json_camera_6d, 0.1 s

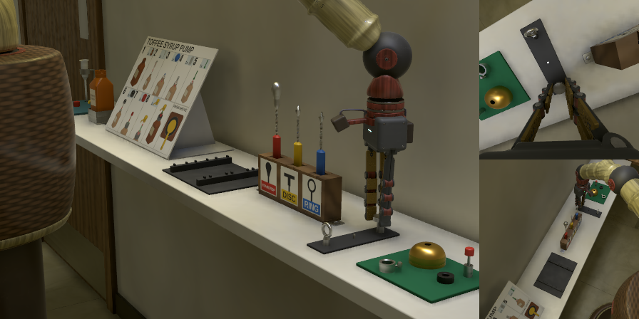R 252 93 1372, 1 97 25, -15 -25 96, 25. Camera 482, -1 -97 -25
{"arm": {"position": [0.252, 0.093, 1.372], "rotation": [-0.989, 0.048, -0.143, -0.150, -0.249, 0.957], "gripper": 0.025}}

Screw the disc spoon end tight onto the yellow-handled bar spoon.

{"arm": {"position": [0.252, 0.090, 1.372], "rotation": [-0.989, 0.049, -0.143, -0.150, -0.249, 0.957], "gripper": 0.000}}
